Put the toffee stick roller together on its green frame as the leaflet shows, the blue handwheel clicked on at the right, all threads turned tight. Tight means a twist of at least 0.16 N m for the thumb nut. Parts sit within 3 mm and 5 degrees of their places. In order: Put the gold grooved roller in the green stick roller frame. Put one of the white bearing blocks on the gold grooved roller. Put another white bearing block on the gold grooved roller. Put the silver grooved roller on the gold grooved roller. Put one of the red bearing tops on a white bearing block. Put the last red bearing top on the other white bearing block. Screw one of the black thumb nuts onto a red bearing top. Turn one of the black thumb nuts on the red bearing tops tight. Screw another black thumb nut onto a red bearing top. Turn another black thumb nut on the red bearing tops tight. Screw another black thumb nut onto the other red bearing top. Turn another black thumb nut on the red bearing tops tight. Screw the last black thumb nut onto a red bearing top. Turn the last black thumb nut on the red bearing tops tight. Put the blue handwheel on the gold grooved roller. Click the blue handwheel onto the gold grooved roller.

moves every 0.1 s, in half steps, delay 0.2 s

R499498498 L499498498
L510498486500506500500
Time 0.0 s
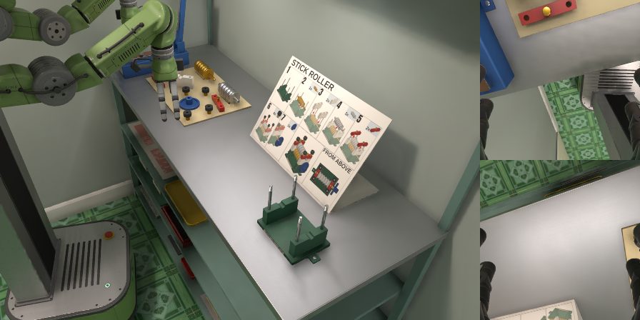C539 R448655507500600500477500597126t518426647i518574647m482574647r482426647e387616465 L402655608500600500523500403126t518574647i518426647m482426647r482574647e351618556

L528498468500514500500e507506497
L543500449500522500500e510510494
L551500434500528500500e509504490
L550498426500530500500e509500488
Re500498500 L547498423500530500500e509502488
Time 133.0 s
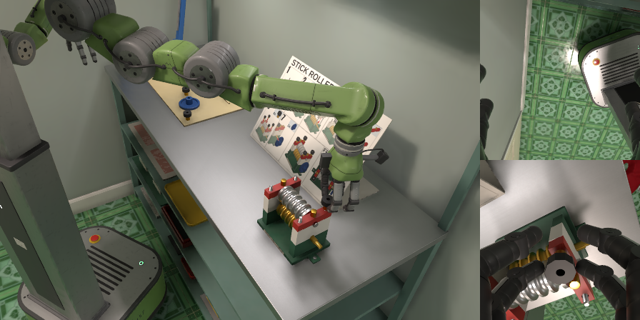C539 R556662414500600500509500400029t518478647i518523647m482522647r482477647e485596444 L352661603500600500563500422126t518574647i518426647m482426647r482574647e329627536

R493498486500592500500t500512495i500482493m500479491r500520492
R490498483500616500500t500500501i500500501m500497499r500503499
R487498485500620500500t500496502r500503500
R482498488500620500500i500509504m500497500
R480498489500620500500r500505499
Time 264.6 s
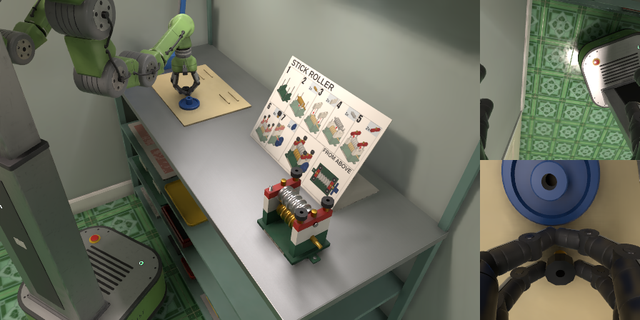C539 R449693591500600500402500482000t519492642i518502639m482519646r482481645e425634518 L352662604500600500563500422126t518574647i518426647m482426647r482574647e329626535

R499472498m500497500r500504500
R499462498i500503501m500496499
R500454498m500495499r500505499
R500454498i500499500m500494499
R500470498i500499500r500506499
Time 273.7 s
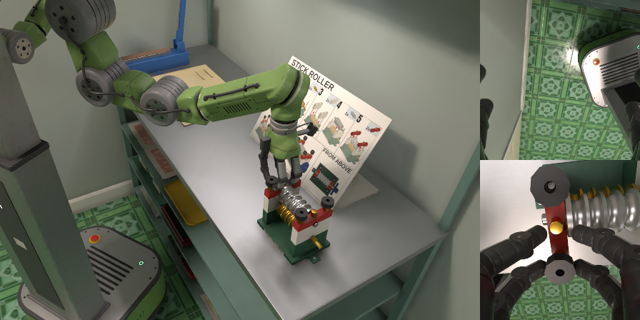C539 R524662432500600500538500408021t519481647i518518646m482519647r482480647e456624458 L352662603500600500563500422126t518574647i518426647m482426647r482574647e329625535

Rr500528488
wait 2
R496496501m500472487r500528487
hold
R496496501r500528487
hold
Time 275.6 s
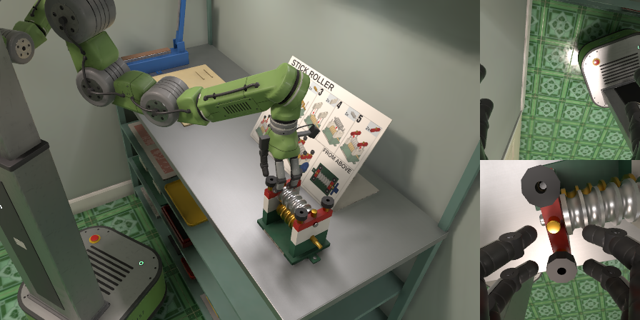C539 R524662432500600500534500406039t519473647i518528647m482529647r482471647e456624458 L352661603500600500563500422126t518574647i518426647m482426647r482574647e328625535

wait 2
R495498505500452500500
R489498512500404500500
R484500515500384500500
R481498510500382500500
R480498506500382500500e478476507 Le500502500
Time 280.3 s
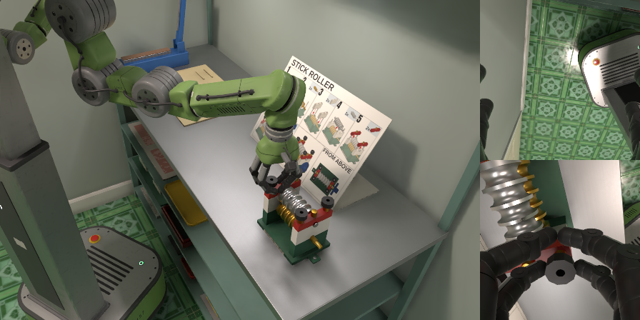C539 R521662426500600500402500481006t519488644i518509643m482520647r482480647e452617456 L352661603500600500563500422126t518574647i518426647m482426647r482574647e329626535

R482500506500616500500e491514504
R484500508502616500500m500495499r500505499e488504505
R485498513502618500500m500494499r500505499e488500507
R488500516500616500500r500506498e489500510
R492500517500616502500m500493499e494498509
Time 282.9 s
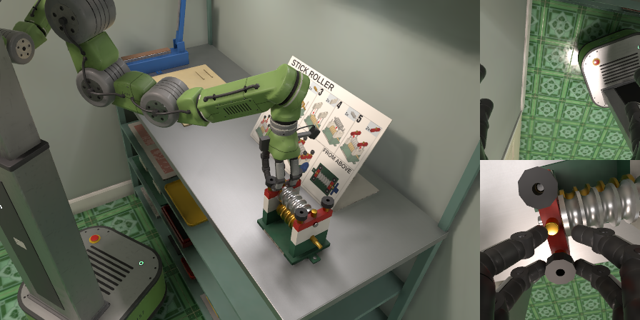C539 R524662431500600500533500406021t519482647i518518647m482520647r482480647e456624458 L352662603500600500563500422126t518574647i518426647m482426647r482574647e329625535

R498496501500496500500m500499498r500501498
R495496503500480500500m500500499r500501499
R495496505500458500500m500501500r500500499
R490498508500424500500m500502500r500499500
R485500511500396500500m500502501r500498500
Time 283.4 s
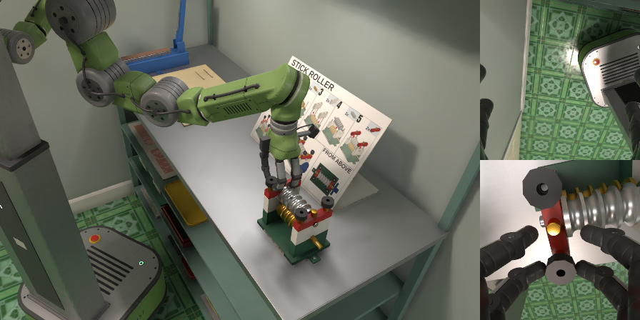C539 R524662432500600500540500408037t519473647i518526647m482522645r482479645e456624458 L352661603500600500563500422126t518574647i518426647m482426647r482574647e329625535

R483498510500384500500m500504502r500498501e479476509 Le500502500
R482498506500380500500r500497502
R479498501500380500500r500497502
R478500499500380502500
R481498495500380502500r500499500
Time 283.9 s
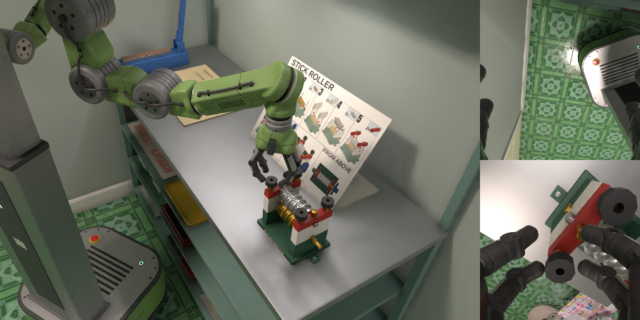C539 R521662434501600500597499476037t519473647i518526647m482525646r482476645e451620460 L352661603500600500563500422126t518574647i518426647m482426647r482574647e329625535

R481498491500380500500
R484498488500380500500e488496497
R487498485500378500500e495504495
R490498483500378500500e499502494
R494498482500380500500e501496494
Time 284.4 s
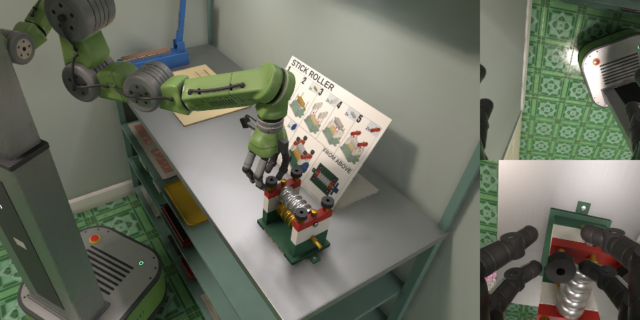C539 R517662433500600500564500577037t519473647i518526647m482526647r482474646e447616461 L352662603500600500563500422126t518574647i518426647m482426647r482574647e329626535

R498498481498380500500e506496493
R502498482498380500500e508494492
R506500483500380500500e510492492
R510498486500380500500
R511498488498380500500e512488495
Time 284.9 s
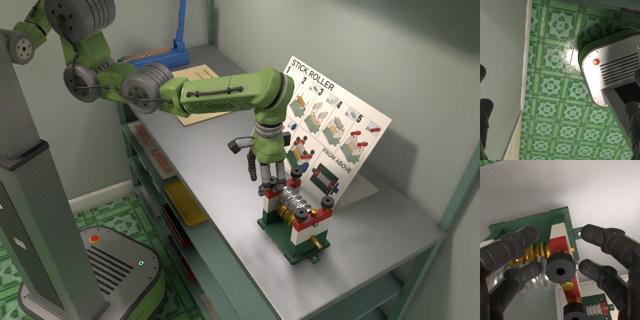C539 R516662428500600500458500591037t519473647i518526647m482526647r482474646e447616459 L352662603500600500563500422126t518574647i518426647m482426647r482574647e329626535

R514498493498380500500
R515498497500380498500e514494495
R515496499500378498500e513494497
R514498503500378498500e513496499
R513496507500388498500e510492500
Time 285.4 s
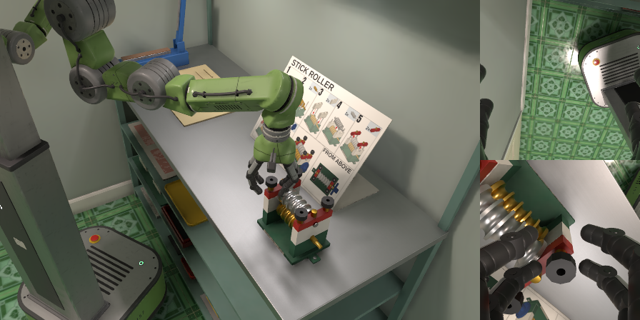C539 R520662426500600500400500502037t519473647i518526647m482526647r482474646e451612457 L352661603500600500563500422126t518574647i518426647m482426647r482574647e329626535

R507500506500430500500
R501498502498474500500
hold
hold
Rt500503500i500497500m500497500r500502500
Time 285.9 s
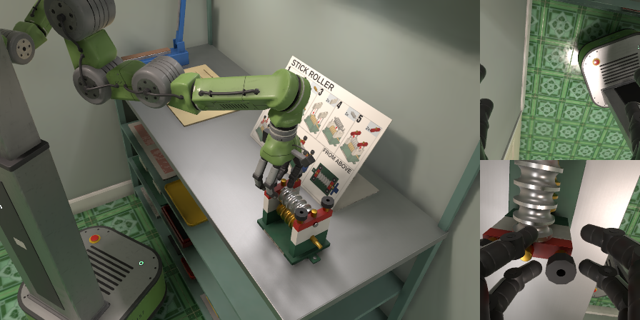C539 R523662427500600500427500432037t519473647i518526647m482526647r482474646e453611457 L352662603500600500563500422126t518574647i518426647m482426647r482574647e329626535

Rt500505500i500495500m500495500r500504500
R497498497500502500500t500505500i500495500r500504500
R497498497500506500500t500505500i500495500m500495500r500504500
R494498499500518498500t500504500i500495500m500496500r500504500
R493498496500538498500t500501500i500499500m500499500r500501500
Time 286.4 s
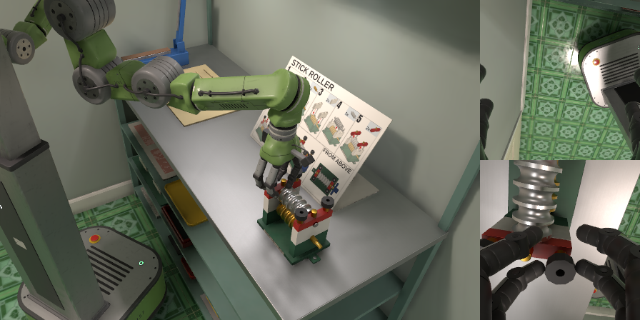C539 R523662426500600500426500433028t519478647i518522647m482522647r482477646e453611457 L352661603500600500563500422126t518574647i518426647m482426647r482574647e329626535

R487498495500574500500t500505498i500492497m500491497r500508497
R483498494500604500500t500511495i500484493m500482493r500518493
R480498497500616500500t500515494i500478491m500476490r500524491
R479498501502620500500i500484493
R480496506502622500500t500503499i500494498m500479492r500520493
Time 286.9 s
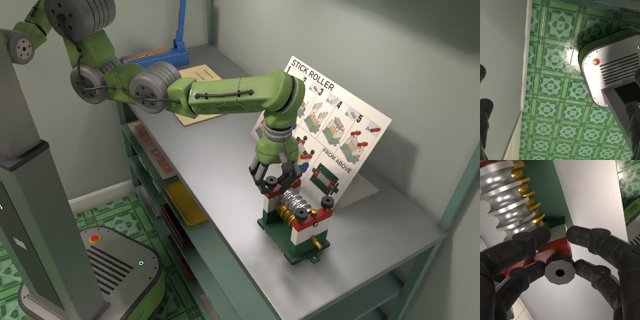C539 R521662425500600499401500489006t519488644i518510643m482520646r482480646e452614457 L352661603500600500563500422126t518574647i518426647m482426647r482574647e329626535

R482496508500620500500t500490504i500514506m500498500r500502501
R485498511500620500500m500498501r500503501
R487498513500620500500
R490498516502620500500m500496500r500505500
R496500518502620500500t500499501m500495499r500505499
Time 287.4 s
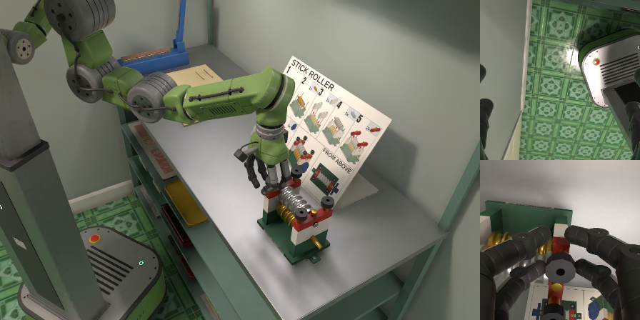C539 R516662428501600500447501585015t519484646i518514645m482521648r482479647e449622458 L352662603500600500563500422126t518574647i518426647m482426647r482574647e329626535

R500500518502620500500m500494498r500506498
R502500517502620500500r500506498
R507500516502620500500m500493498
R509498512500620500500m500493498r500507498
R512498509500620500500m500492498
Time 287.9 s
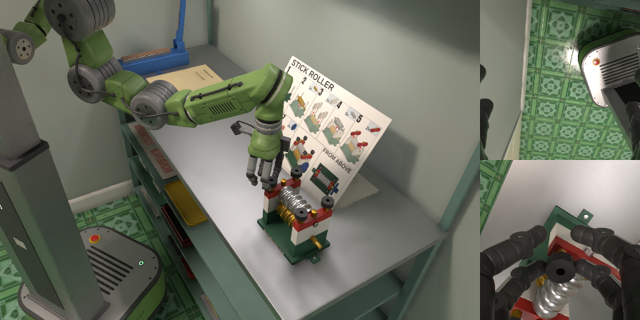C539 R516662432501600500543500590020t519482647i518517646m482521648r482479648e449627459 L352661603500600500563500422126t518574647i518426647m482426647r482574647e329626535

R515498506502622500500m500491497r500508497
R516498502502622499500
R515498497500620498500m500491497r500509497
R514498495500620500500m500490497
R512498491500622500500m500490496r500510497
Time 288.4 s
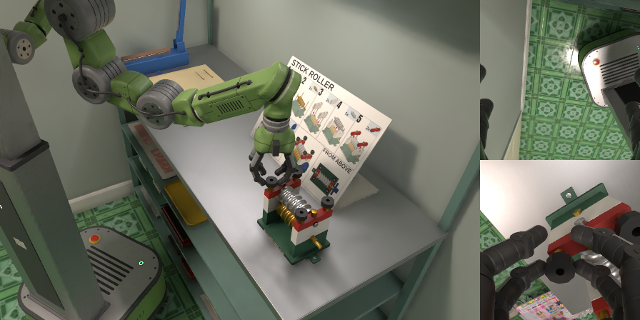C539 R521662434500600500599500489020t519482647i518517646m482520647r482479647e453627459 L352662603500600500563500422126t518574647i518426647m482426647r482574647e329626535

R511498486500622498500
R508498485500612498500m500489496r500511497
R502496490500570500500r500511496
R499496496498526500500m500489496r500512496
Rm500488496
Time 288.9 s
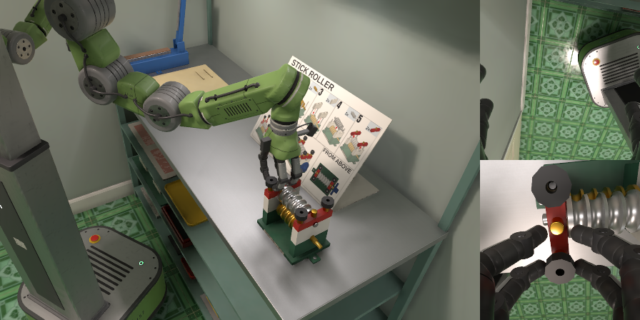C539 R524662432500600500540501408020t519482647i518517646m482520647r482479647e457627457 L352662603500600500563500422126t518574647i518426647m482426647r482574647e329626535

Rr500513496
Rt500497500i500504500m500491496r500510496
Rt500492500i500509501m500497497r500504497
Rm500498497r500503497
Ri500506500m500499497r500502497
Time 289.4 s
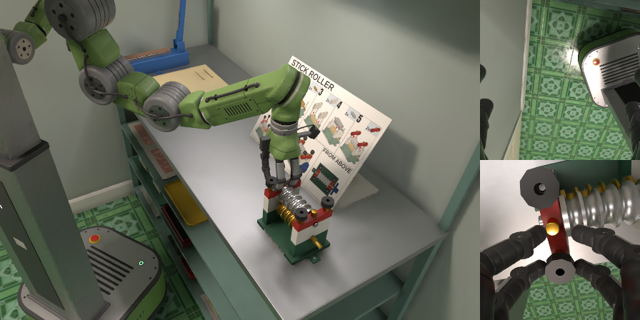C539 R524662431500600500535500406023t519480647i518519646m482520647r482479647e457627457 L352662603500600500563500422126t518574647i518426647m482426647r482574647e329626535

Rm500500499r500501498
R496498499500498500500m500501499r500500498
R496498501500490500500m500501500r500500499
R492498506500452500500m500502500r500499500
R489498510500410500500m500503502r500498501
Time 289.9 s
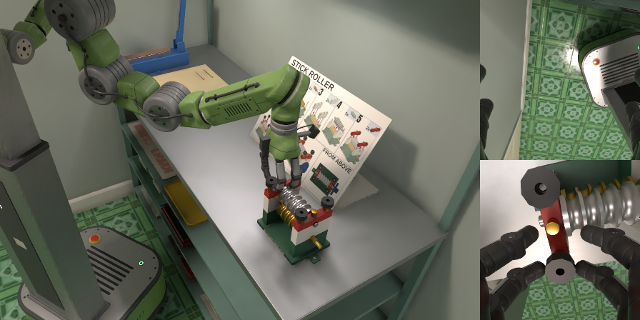C539 R524662432500600500537500407037t519474647i518526647m482522644r482478644e457627457 L352662603500600500563500422126t518574647i518426647m482426647r482574647e329626535

R485498511500390500500m500504502r500496502
R483498510500386500500
R482498508500384500500
R481498504500384500500
R480500497500384502500
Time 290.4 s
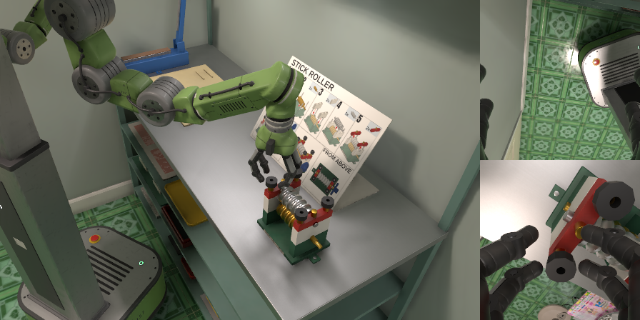C539 R521662434501600499595499468037t519474647i518527647m482526646r482475646e453625459 L352662603500600500563500422126t518574647i518426647m482426647r482574647e329626535

R481498493500384502500
R481498491500384500500
R484498488500382500500
R487498485500382502500
R490498483500384500500
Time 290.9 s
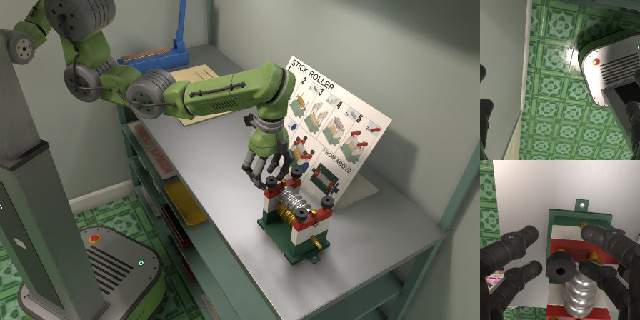C539 R517662433501600500573500569037t519474647i518527647m482526646r482474646e448621460 L352662603500600500563500422126t518574647i518426647m482426647r482574647e329626535

R494500482500384500500
R498498481500384500500
R502496482498384500500e506490493
R504498484498384500500e508494494
R508498485500384500500e510496492
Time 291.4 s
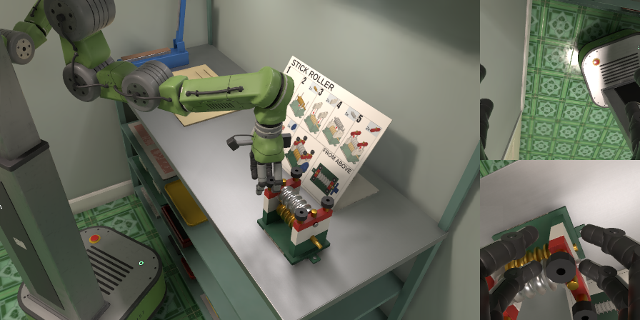C539 R516662429500600500473500596037t519474647i518527647m482526646r482474646e447615459 L352661603500600500563500422126t518574647i518426647m482426647r482574647e329626535

R511498488500384500500
R512500491500384500500
R515496495499384498500e512488495
R515496499500384498500e513496497
R514498503500384498500e513496499
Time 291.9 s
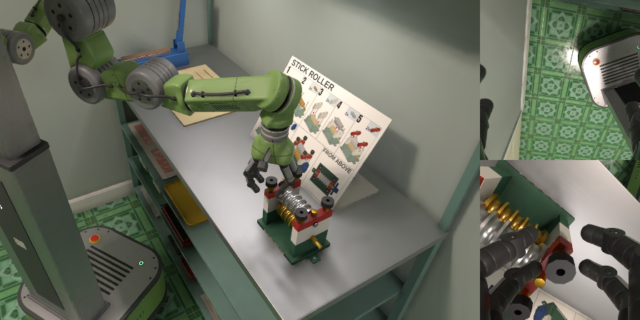C539 R519662425499600500402499521037t519474647i518527647m482526646r482474646e450612457 L352661603500600500563500422126t518574647i518426647m482426647r482574647e329626535

R513498505500382498500e510494500
R510498509498390500500e510496502
R507498506498432500500e505500503
R501498502500476498500
hold
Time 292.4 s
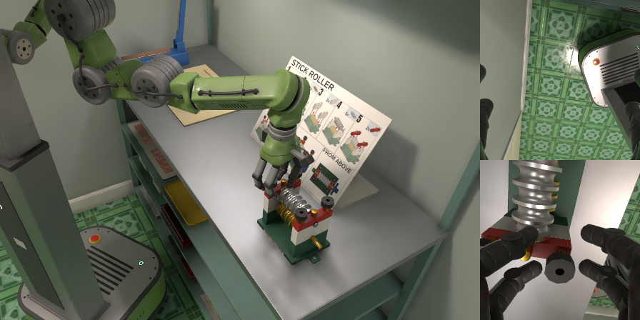C539 R523662427500600500431499428037t519474647i518527647m482526646r482474646e453610457 L352661603500600500563500422126t518574647i518426647m482426647r482574647e329626535

hold
Rt500503500i500497500m500498500r500502500
Rt500506500i500495500m500495500r500504500
hold
Rt500506500i500495500m500495500r500504500
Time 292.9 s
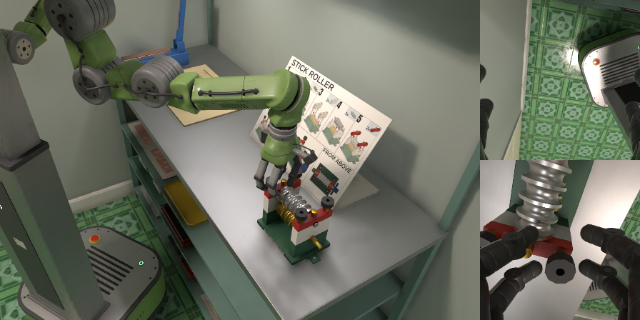C539 R523662427500600500434500425034t519475647i518525647m482525646r482475646e453610457 L352661603500600500563500422126t518574647i518426647m482426647r482574647e329626535

R496498499t500503500i500495500m500496500r500504501
R494498499500510500500m500496500r500504501
R491498496500548500500t500503499i500497499m500496499r500503499
R485498492500590500500t500501500i500499500m500497500r500504499
R481498491500610500500r500504499
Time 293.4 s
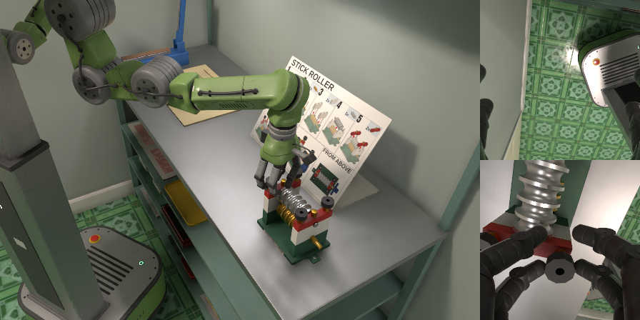C539 R523662427500600500429500430021t519482647i518518647m482521647r482479647e453610457 L352662603500600500563500422126t518574647i518426647m482426647r482574647e329626535

R481498495500614500500t500499500m500496499r500505499
R480498497500616500500
R479500501500618500500m500495499r500506499
R482498506500618500500r500507499
R484498508502616500500m500495499
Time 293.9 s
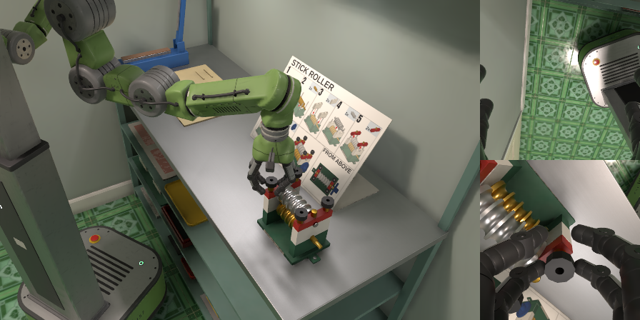C539 R519662426501600500403501525020t519482646i518518646m482520647r482479647e450617457 L352662603500600500563500422126t518574647i518426647m482426647r482574647e329626535

R485500511502614500500m500494498r500508498e495512505
R489500514502616500500e492502508
R492498517502616500500m500493498r500508498e494500509
R494498517502616500500m500492498e496500507
R498498518500616500500r500509497e500500508
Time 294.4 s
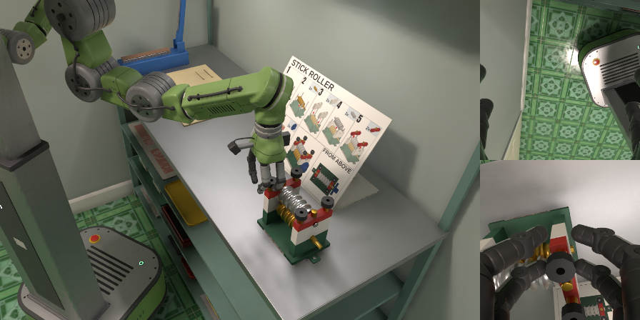C539 R516662429501600500476500597020t519482646i518518646m482521647r482480647e448621458 L352661603500600500563500422126t518574647i518426647m482426647r482574647e329626535

R502498517500618500500m500491497e503498507
R507498514502616500500e507498504
R509498512502616500500m500490497r500510497e510498500
R512498509500616500500e512498501
R513498505500616500500m500489497e513498499
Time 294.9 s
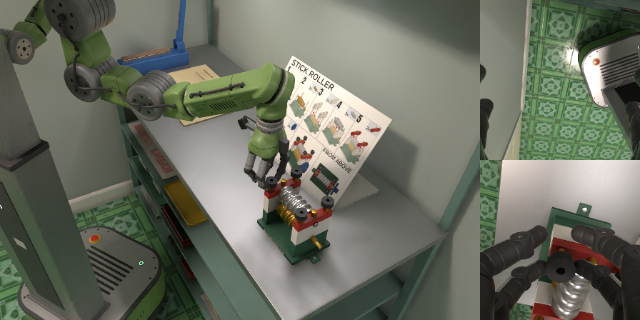C539 R517662433500600500575500567020t519482646i518518646m482521647r482480647e448622460 L352662603500600500563500422126t518574647i518426647m482426647r482574647e329626535

R514498501500616498500r500510496e515500497
R515498499500616498500r500511496e515500495
R514498495500618498500m500488496
R512498491500618498500
R511496488500616498500m500487496r500512496
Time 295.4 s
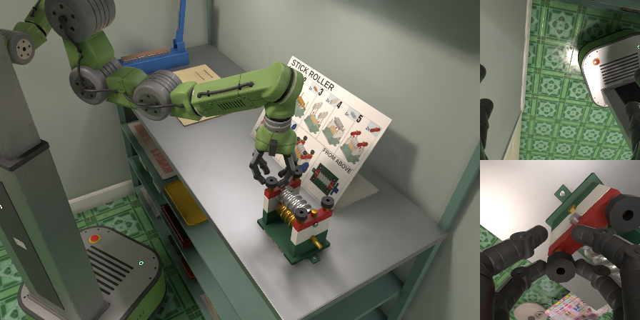C539 R522662434500600500594500465020t519482646i518518646m482520647r482480647e452621460 L352662603500600500563500422126t518574647i518426647m482426647r482574647e329626535

R507496487500608500500
R502498490500568500500m500487496
R499496496500526498500m500486495
Rr500513495
Rm500486495
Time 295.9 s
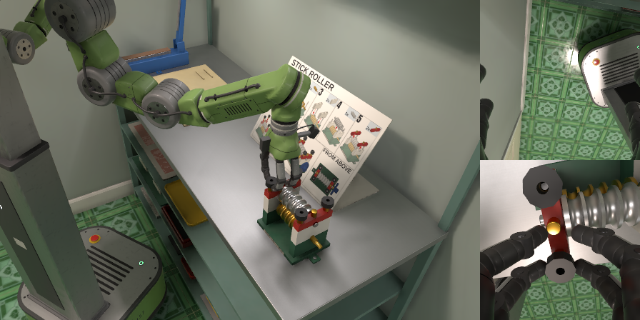C539 R524662432500600500536500407020t519482646i518518646m482520647r482480647e456625457 L352661603500600500563500422126t518574647i518426647m482426647r482574647e329626535

R498498500500498500500t500497500i500503500m500489495r500510496
Rt500491500i500508500m500495496r500504496
Ri500508500m500496496r500503496
Rm500497497r500502497
Rm500498498r500502498
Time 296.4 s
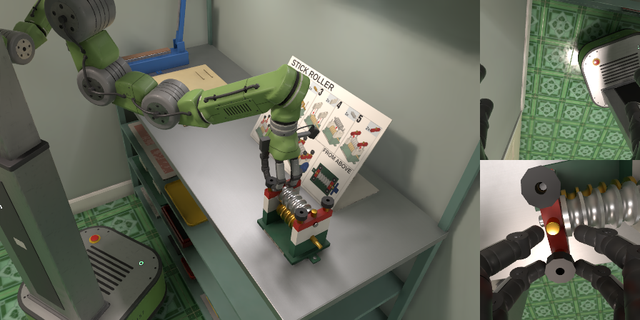C539 R524662431500600500536500407029t519477646i518522647m482520646r482479646e456626457 L352661603500600500563500422126t518574647i518426647m482426647r482574647e329626535

R498496501500498500500m500499499r500501499
R496496501500490500500m500500499r500501500
R492496506500452500500m500501500r500499501e492488506
R489498510500412500500m500501500r500498501
R487498511500392500500m500502501r500497501
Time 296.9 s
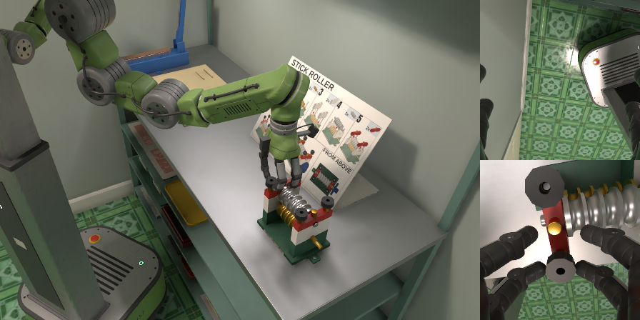C539 R524662432500600500543500410037t519473646i518526647m482522644r482478644e456625457 L352662603500600500563500422126t518574647i518426647m482426647r482574647e329626535

R483500510500388500500m500503502r500497501
R480498508500384500500m500503502r500497501
R479500503500386500500m500503501
R480498497500386500500
R481498493500386500500
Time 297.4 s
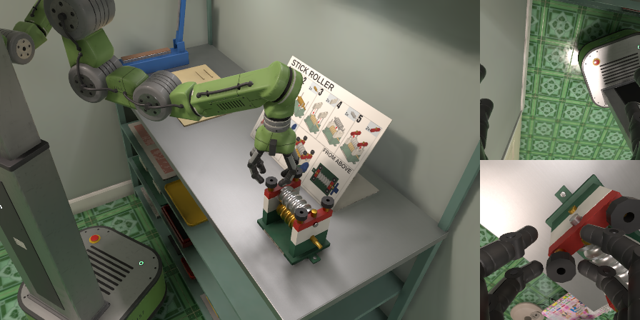C539 R520662435500600500599500489037t519473646i518526647m482525646r482475646e451622460 L352662603500600500563500422126t518574647i518426647m482426647r482574647e329625535

R481498491500386500500
R484498490500386500500
R487498487500386500500
R490500483498386501500e497492497
R494498482498384500500e501498494
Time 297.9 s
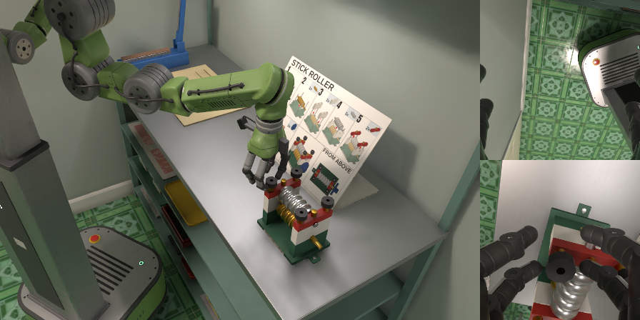C539 R517662433501600500566499575037t519473646i518526647m482526646r482474646e447617460 L352662603500600500563500422126t518574647i518426647m482426647r482574647e329625535

R498498483500384500500e504500493
R500498482500386500500
R504498482500386500500e508492492
R508498485500386500500
R509498488498384500500
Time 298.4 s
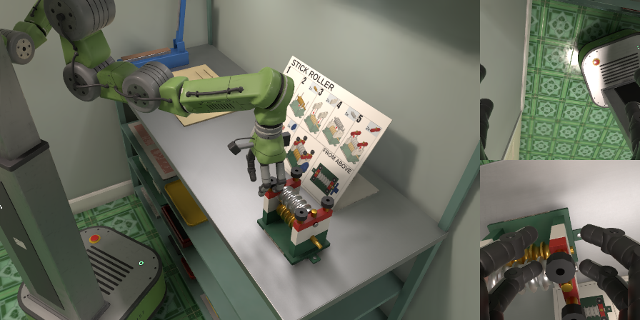C539 R516662428500600500457500590037t519473646i518526647m482526646r482474646e447615459 L352661603500600500563500422126t518574647i518426647m482426647r482574647e329626535

R512496491499386498500e512488495
R514498495500386498500e514492495
R515498497500386500500e514496495
R514498501498386500500
R513498505500386498500e510492500
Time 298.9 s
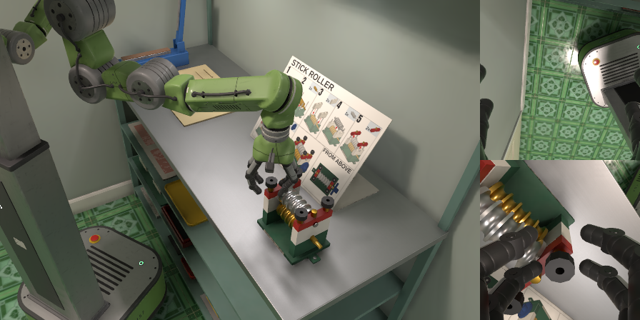C539 R520662426500600500400500505037t519473646i518526647m482526646r482474646e450612457 L352661603500600500563500422126t518574647i518426647m482426647r482574647e329626535

R513496507500392498500e508494500
R505498505500432500500
R500498502500476500500
hold
hold
